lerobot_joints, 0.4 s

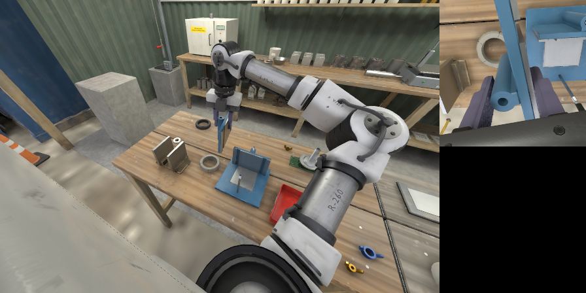R joints 23 110 -75 98 -66 100 69, 655 243 236, -2 2 -100, 19 -98 -2, 40. Torso joints 616. Base. Camera 244 39 561, 64 34 -70, 47 -88 0
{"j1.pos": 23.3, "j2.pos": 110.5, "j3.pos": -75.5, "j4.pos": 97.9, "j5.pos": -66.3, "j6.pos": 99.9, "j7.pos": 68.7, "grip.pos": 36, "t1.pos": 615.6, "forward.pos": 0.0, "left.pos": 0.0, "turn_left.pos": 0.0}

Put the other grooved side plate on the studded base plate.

{"j1.pos": 28.1, "j2.pos": 109.0, "j3.pos": -71.3, "j4.pos": 103.3, "j5.pos": -65.7, "j6.pos": 102.1, "j7.pos": 52.9, "grip.pos": 0, "t1.pos": 615.8, "forward.pos": 0.0, "left.pos": 0.0, "turn_left.pos": 0.0}
